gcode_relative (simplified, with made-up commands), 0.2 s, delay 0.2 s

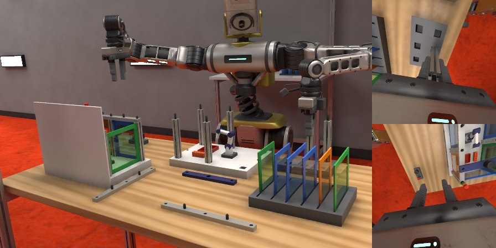R 380 -401 315, 0 0 -100, 100 -9 0, 39. L 307 327 125, 0 0 -100, -100 8 0, 20. Base. Camera 1548 579 477, -84 -49 -24, -49 87 -7

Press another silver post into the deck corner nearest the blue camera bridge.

T2 G91 G1 X2.5 Y-3.0 Z23.0 A0.0 B0.0 C0.0 S0.0
